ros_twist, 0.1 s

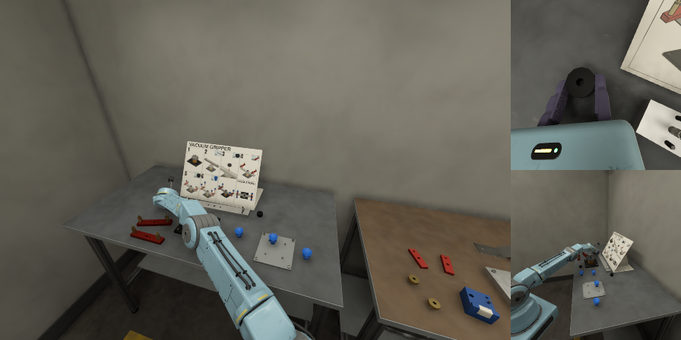R 937 -42 20, 78 -27 -57, -32 -95 1, 40. Base. Camera 11 129 663, 68 -54 -50, -62 -79 0

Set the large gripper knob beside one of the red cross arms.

twist: {linear: {x: -0.004, y: 0.003, z: 0.015}, angular: {x: 0.00, y: 0.00, z: 0.00}}
gripper: {position: 0.030}
cmd_vel: {linear: {x: 0.000, y: 0.000}, angular: {z: 0.00}}
